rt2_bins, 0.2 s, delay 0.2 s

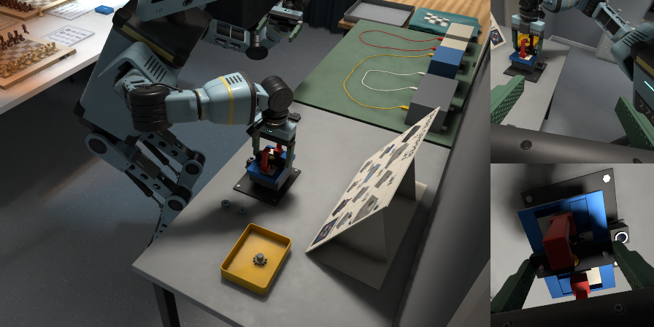R 522 -381 99, 0 0 -100, -94 34 0, 92. L 462 67 261, -27 -94 -21, -96 27 4, 110. Base. Camera 610 -1293 870, -13 74 -66, 98 18 0

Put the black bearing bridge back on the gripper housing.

0 128 128 128 128 128 128 70 128 128 128 128 128 128 0 128 128 128
